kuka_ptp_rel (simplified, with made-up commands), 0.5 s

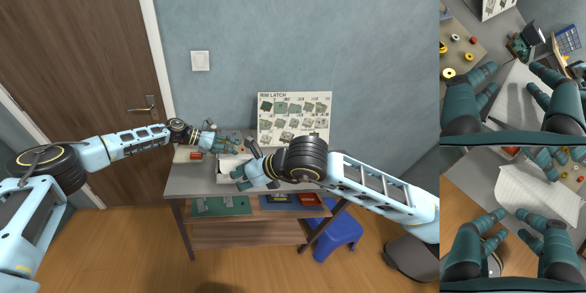R joints 72 42 -64 126 -113 73 -60, 454 -12 79, 43 50 -75, 77 -64 0, 12, tips 19 -16 131, 19 12 130, -19 16 131, -19 -16 132. L joints 91 38 -100 76 -20 46 -117, 586 20 77, 11 -92 -38, -56 -37 74, 45, tips 19 31 131, 19 -30 131, -19 -32 131, -19 30 131. Torso joints 451. Base. Camera 139 11 429, 79 10 -61, 13 -99 0

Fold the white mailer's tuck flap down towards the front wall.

R: PTP_REL {A1 -1.97, A2 0.97, A3 -0.20, A4 -0.82, A5 -1.53, A6 -3.86, A7 -2.26}
R: GRIP(22.0)
R: SET_index({index_x 0.0, index_y 4.8, index_z 1.8})
L: PTP_REL {A1 0.26, A2 0.00, A3 -0.03, A4 0.35, A5 -0.92, A6 -0.15, A7 -0.79}
L: GRIP(45.0)
L: SET_middle({middle_x 0.0, middle_y 1.2, middle_z 0.1})
